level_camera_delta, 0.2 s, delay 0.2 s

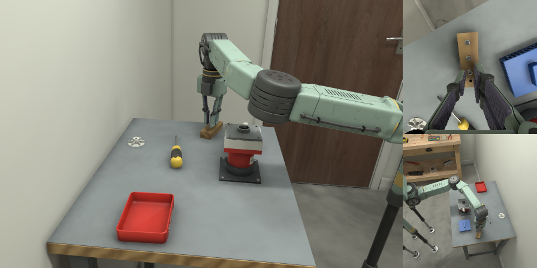R 46 418 993, 0 100 0, 87 0 -49, 15. Base. Camera 473, 2 43 90, 100 -4 0

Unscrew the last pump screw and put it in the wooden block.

R506455475500526500500 B500500500
